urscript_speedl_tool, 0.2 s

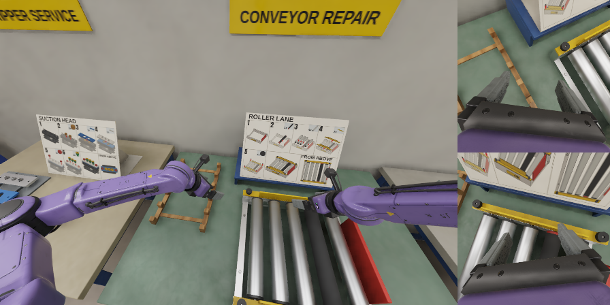R 298 527 297, -16 83 54, 96 0 29, 94. L -68 528 351, 41 83 38, 68 0 -74, 94. Base. Camera 688, 0 69 73, 100 0 0

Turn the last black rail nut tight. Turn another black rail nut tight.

halt
